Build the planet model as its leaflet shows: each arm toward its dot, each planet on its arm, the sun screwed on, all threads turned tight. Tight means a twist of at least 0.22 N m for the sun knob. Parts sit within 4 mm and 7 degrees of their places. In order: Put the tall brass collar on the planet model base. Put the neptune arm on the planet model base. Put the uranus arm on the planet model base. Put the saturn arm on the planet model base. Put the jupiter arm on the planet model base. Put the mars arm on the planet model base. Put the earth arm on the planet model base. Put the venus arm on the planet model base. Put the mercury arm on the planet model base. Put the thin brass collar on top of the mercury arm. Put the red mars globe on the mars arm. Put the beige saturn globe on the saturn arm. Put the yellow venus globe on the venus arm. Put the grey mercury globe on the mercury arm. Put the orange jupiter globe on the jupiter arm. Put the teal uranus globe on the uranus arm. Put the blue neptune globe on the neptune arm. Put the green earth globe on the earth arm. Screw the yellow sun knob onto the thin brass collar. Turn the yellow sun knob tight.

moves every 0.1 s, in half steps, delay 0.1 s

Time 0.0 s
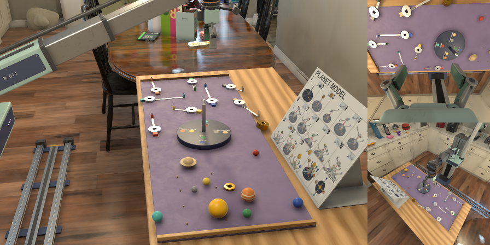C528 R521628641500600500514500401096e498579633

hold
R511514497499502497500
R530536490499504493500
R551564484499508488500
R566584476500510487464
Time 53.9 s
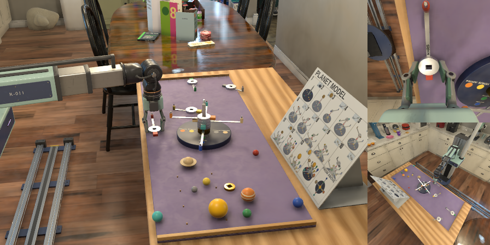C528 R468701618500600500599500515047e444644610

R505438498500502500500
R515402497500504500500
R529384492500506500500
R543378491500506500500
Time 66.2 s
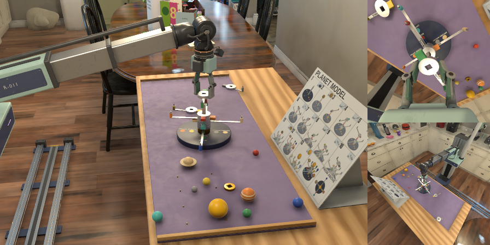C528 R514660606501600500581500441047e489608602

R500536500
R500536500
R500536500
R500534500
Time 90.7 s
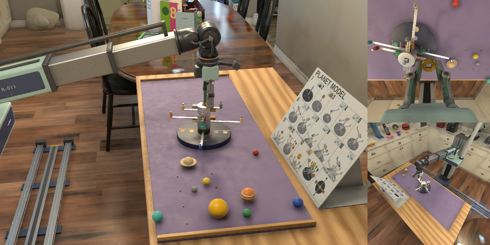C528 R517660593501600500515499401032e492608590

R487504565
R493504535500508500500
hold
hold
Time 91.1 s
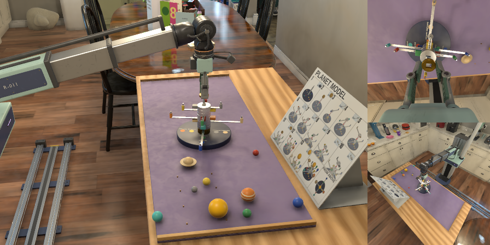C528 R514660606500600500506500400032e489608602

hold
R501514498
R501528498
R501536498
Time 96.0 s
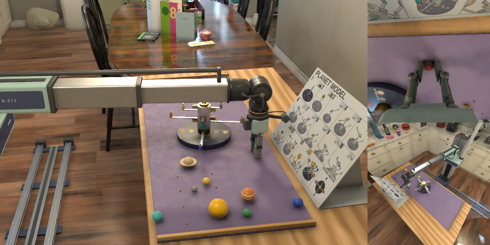C528 R557700573500600500514500401023e532643573

R500500500500500500479
hold
hold
hold
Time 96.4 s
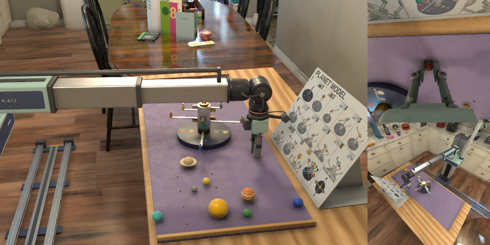C528 R557700573500600500514500401019e532643573

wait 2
R498470504
R493440510
R481414528
R465406550
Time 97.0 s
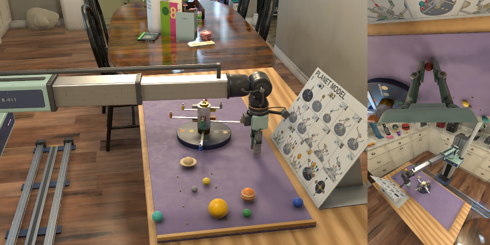C528 R556695573500600500514500401019e531640573

R454408568
R446410578
R442414583
R443414585
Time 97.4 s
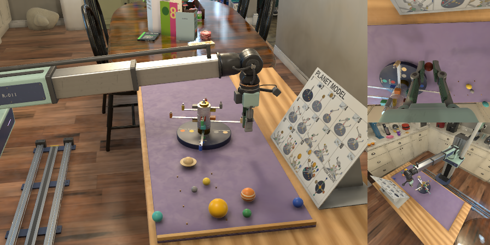C528 R549679585501600500514499401019e525626582

R443416585
R443418585
R438428590
R435444595
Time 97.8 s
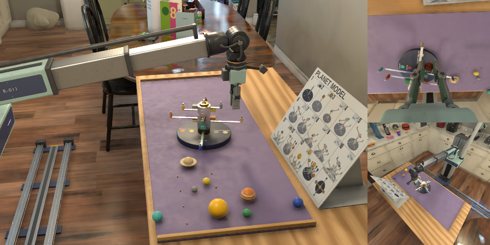C528 R539665599501600499514499401019e515614595

R433474600
R432504602
R429530603
R433546600
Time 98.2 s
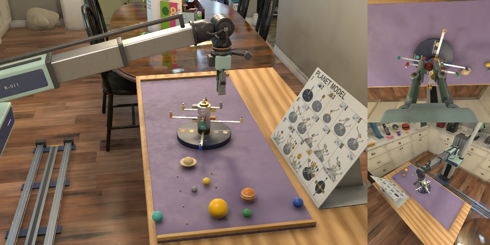C528 R528661616500600499514499401019e505608609

R438548590
R450542575
R466528548
R484516523
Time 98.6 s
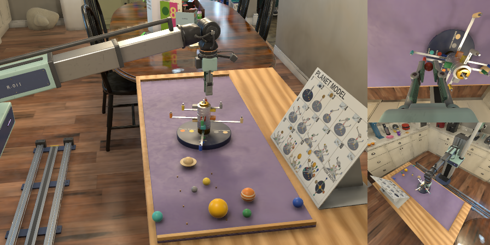C528 R518668631500600499514499401019e495615623

hold
hold
hold
R500508500
R499518502498500499500
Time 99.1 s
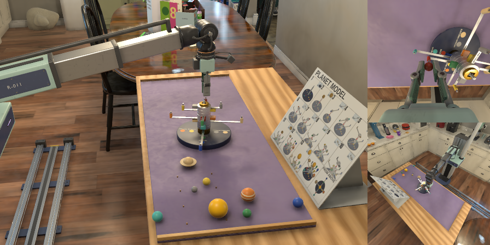C528 R517670632500600500514500401019e493616625

R499524502
R499524502
R500520500498500499500
R500516500
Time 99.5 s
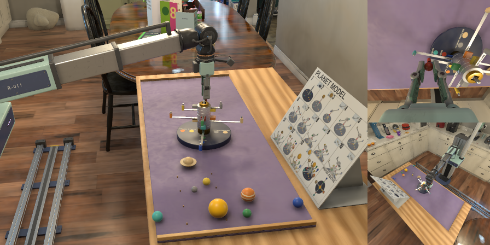C528 R517673633501600499514499401019e493619626

hold
hold
hold
hold
R500500500500500500516
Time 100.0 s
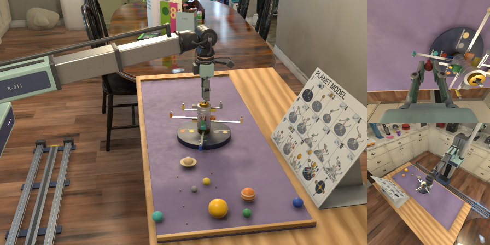C528 R517675633501600498514498401019e492621626

hold
hold
hold
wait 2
R501468498
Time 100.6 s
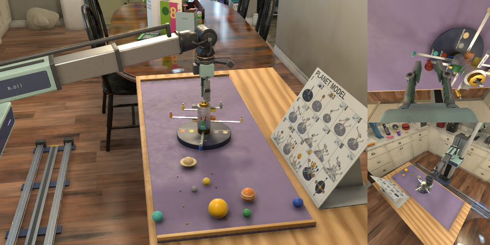C528 R517675633501600498514498401035e492621626

R501436494
R493412470
R485414438
R478434403
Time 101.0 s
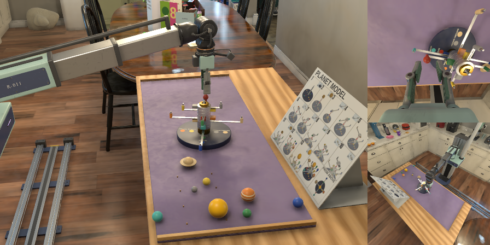C528 R516665630501600498514498401035e492614625

R474454381502500501533
R471478368
R468492365
R468514366
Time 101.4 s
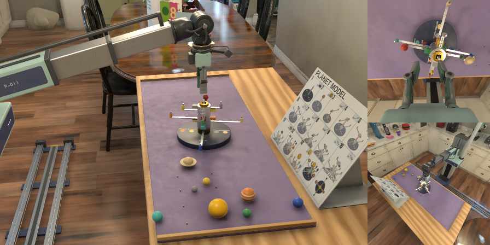C528 R512657610501600499514499401053e488606609

R469532372
R473556378
R474570383500500500500
R474580388
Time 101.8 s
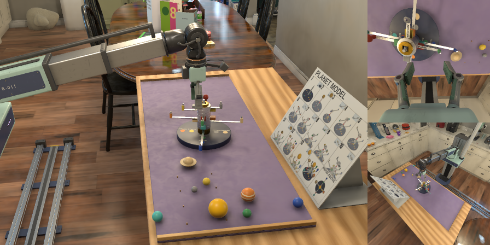C528 R507663589500600499514499401068e482610589

R475586391
R476586393500500500500
R477586396
R477578405
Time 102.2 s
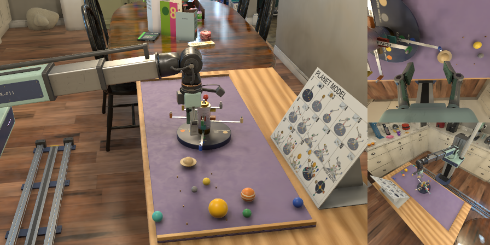C528 R502678571500600500514500401068e478622573

R480568420
R486544448
R494522472
hold
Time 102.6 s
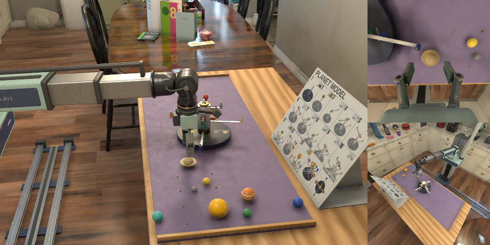C528 R499688558500600500514500401068e474632560

hold
hold
hold
R499534502
R500566500502500501492
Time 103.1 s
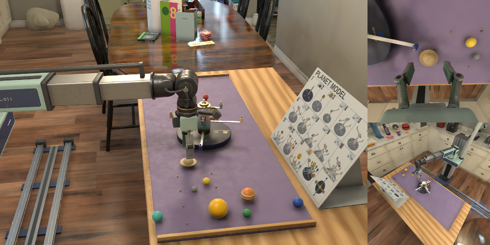C528 R499688557500600500514500401068e474633559

R500574500
R500556500
hold
R500512500
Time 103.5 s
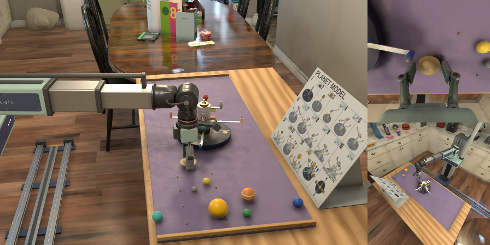C528 R499699558500600501514501401060e474642559

hold
R500502500498500499494
R500500500
hold
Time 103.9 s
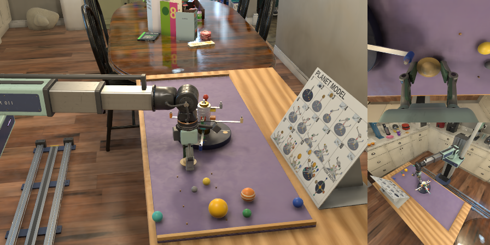C528 R499700558500600500514500401054e474643559

hold
R500500500500500500460
R500500500502500501460
R500500500502500501490
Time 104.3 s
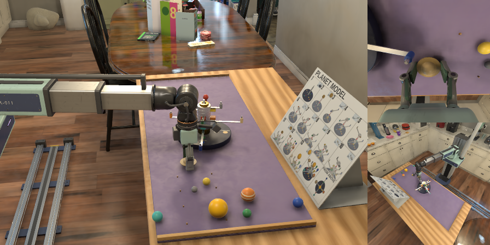C528 R499700558500600500514500401053e474643559

R500500500500500500490
R500500500500500500490
hold
hold
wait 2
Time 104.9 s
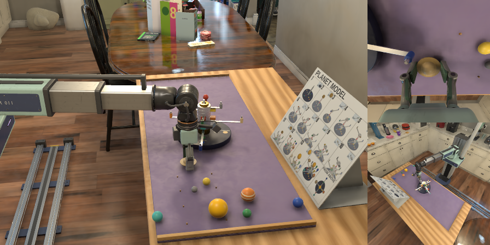C528 R499700558500600500514500401052e474643559

R502468501
R503432504
R513396514
R526380524
R544382541
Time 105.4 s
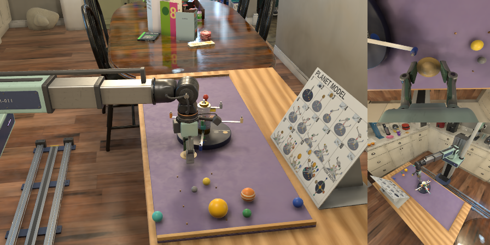C528 R500691558500600500514500401052e475636560

R559390555
R573404569
R581418578
R590450587
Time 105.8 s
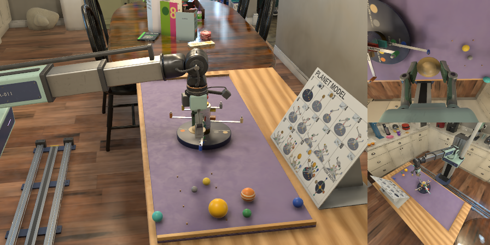C528 R508672566500600500514500401052e484619567

R598482593
R603508598
R603520598
R601528597
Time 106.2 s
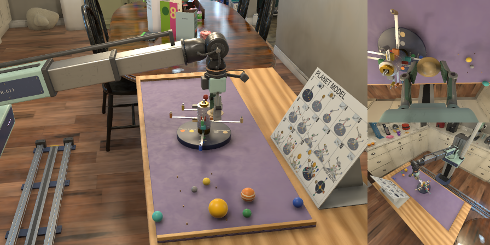C528 R524667581500600500514500401052e500614580

R598534593
R591536585
R575534572
R550526548
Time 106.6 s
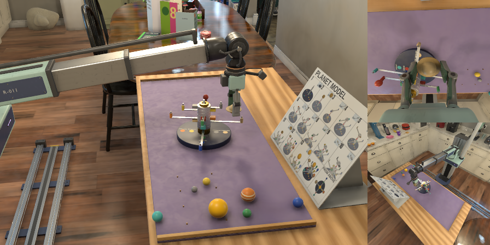C528 R541672597500600500514500401052e517618594

R524514524
hold
hold
hold
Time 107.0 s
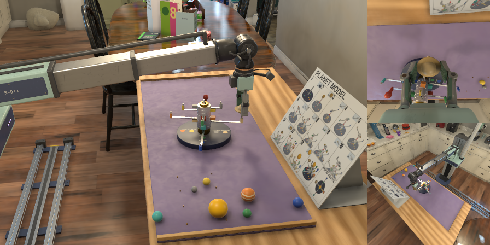C528 R547675603500600500514500401052e523621599

R502508501498500499500
R502518501
R502524501497500501500
R500524500
R501520498
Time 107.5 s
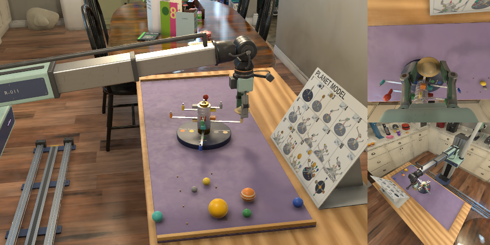C528 R548677603500600500514499401052e523623600

R500516500
hold
R500504500
hold
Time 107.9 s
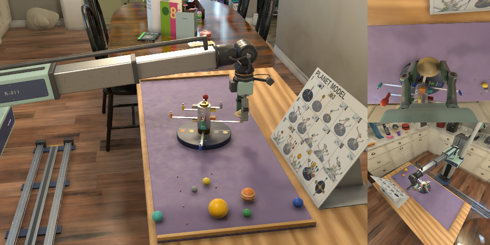C528 R548680603500600499514499401052e523625600

hold
R500500500500500500516
hold
hold
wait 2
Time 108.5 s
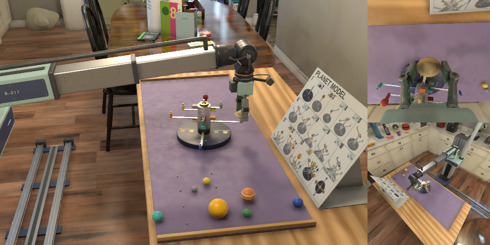C528 R548680603500600499514499401065e523625600

hold
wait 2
R499470497
R497442492
R483424467
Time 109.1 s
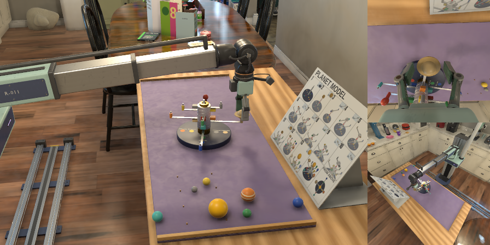C528 R548678603500600499514499401069e523625600

R469432437
R455460407
R448490392500500500470
R446520387
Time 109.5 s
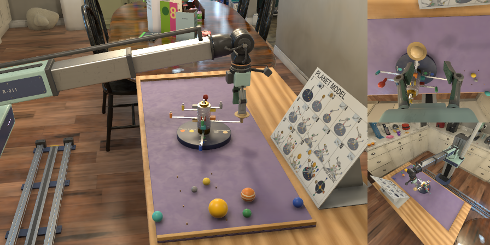C528 R542668592500600499514499401069e519615592

R446536387
R446544387500500500500
R446546387
R445548388
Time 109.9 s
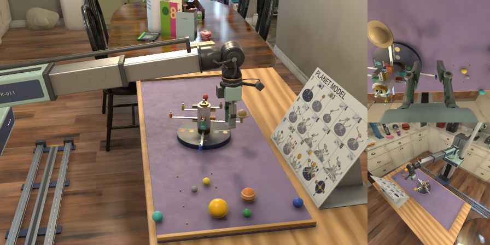C528 R533673573500600499514499401038e510619575

R447548389
R447546389500500500500
R448546388
R447548389
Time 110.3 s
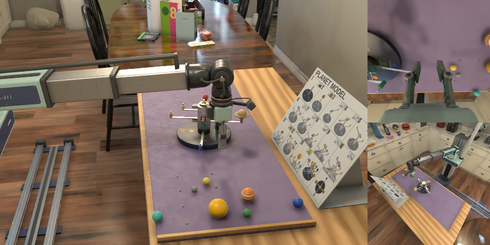C528 R524681554500600500514500401039e500626559

R447546389
R451542398500500500500
R459534414
R474524446
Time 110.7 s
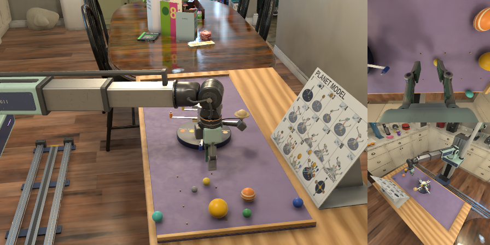C528 R515689536500600500514500401039e492633542

R487512473
hold
hold
hold
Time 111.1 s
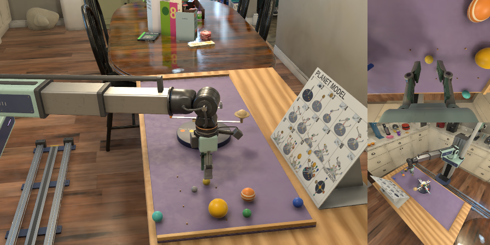C528 R513691531500600500514500401039e488635536

hold
R500524500
R500546500500500500492
R500554500
R500544500
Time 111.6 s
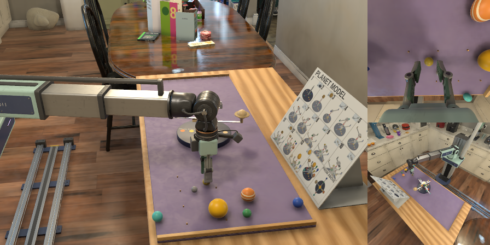C528 R513696531500600500514500401033e488638536

R500526500
hold
hold
R499500502500500500494
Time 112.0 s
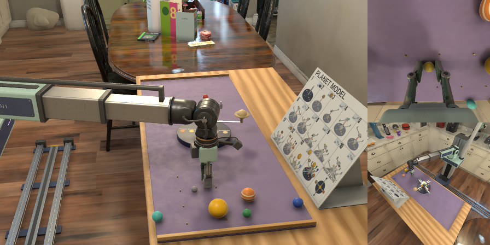C528 R513700531500600500514500401030e488643536

hold
hold
R500500500
R500500500500500500476
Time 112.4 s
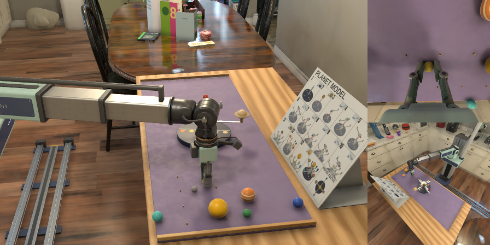C528 R513700531500600500514500401025e488643536

hold
hold
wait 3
R499472502
R497444510
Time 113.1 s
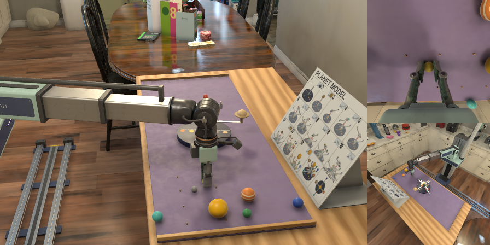C528 R513700531500600500514500401022e488643536

R492422538
R485418569
R478426595
R474432608
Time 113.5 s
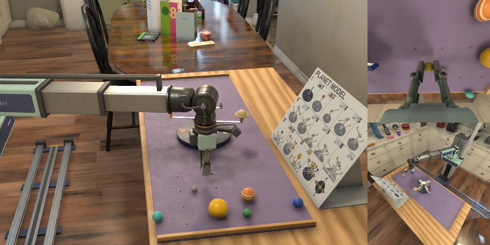C528 R512690536500600500514500401021e487634541

R472440611
R472444616
R473452619
R472454620
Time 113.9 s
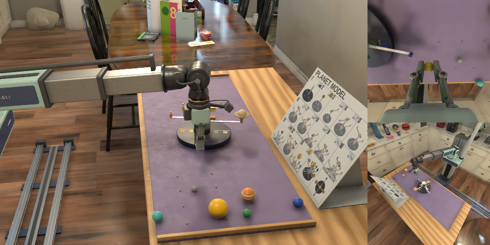C528 R507679555500600499514499401021e482625557

R472458620
R472458620
R472458620
R471460622
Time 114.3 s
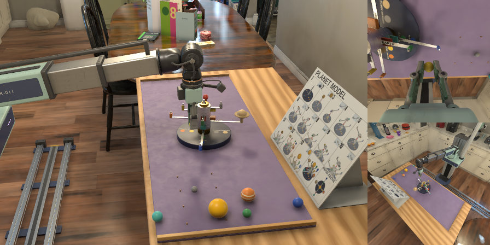C528 R503671575500600499514499401022e478618575

R471462622
R472466620
R475480611
R478494595
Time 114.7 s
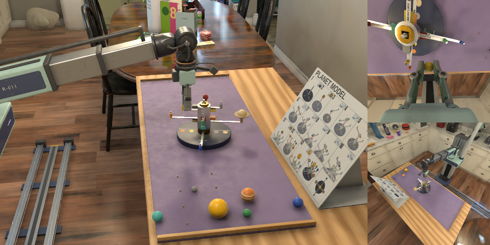C528 R498664596500600499514499401022e474612592

R486502562
hold
R497500510
hold
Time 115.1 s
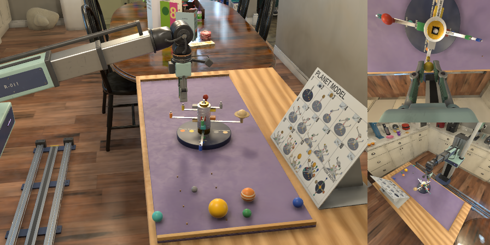C528 R495664608500600500514500401022e471612603

hold
R501510498501500503500
R501520498
R501526498
